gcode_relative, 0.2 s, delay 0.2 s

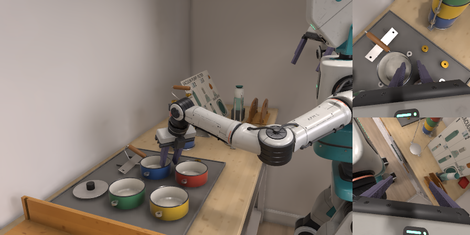R 198 -265 1198, 34 20 -92, 78 -61 15, 128. L 616 321 901, 35 -29 -89, -63 -78 0, 40. Base. Camera 179 1194 1376, 40 -87 -30, -91 -41 -2

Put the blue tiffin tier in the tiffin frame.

T2 G91 G1 X0.0 Y0.0 Z0.0 A0.0 B0.0 C0.0 S0.0
